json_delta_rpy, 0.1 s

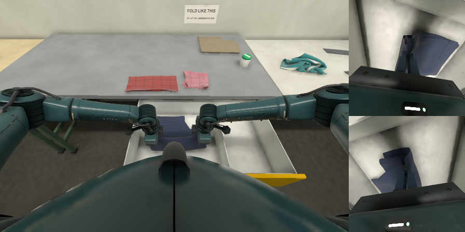R 409 -117 760, 9 0 -100, -100 1 -9, 5. L 399 86 763, 7 -2 -100, 100 0 7, 7. Base. Head 0 52. Camera 104 0 1326, 61 0 -79, 0 -100 0

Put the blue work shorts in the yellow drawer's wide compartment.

{"right": {"position": {"x": -6.2, "y": 0.0, "z": -5.7}, "grip": 0.00}, "left": {"position": {"x": -6.3, "y": 0.1, "z": -5.2}, "grip": 0.05}}
